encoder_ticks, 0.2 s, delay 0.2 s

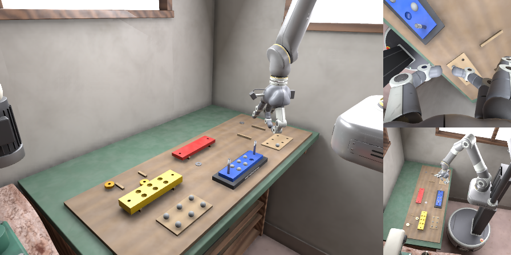R joints 21 32 2 127 -9 25 14, 454 -136 111, 0 0 -100, 79 -61 0, 20, tips 0 -23 158, 30 121 160, 0 20 160, -30 124 157. Torso joints 824. Base. Camera -1 708 516, 67 -62 -40, -68 -73 0
2290,2407,2074,3491,1943,2334,2212,20,0,-23,158,30,121,160,0,20,160,-30,124,157,824,0,0,2048

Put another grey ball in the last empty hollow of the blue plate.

2359,2500,2068,3445,1945,2279,2164,20,0,-22,158,30,125,156,0,20,160,-30,124,157,824,0,0,2048
